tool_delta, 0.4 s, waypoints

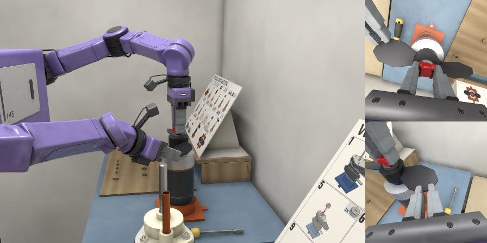R -24 301 779, 67 47 58, 66 0 -75, 12. L -11 258 889, 0 100 0, -27 0 96, 30. Base. Camera 535, 0 26 97, 100 0 0

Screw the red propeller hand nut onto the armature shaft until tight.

R500500500 L499500500500500508494 B500500500
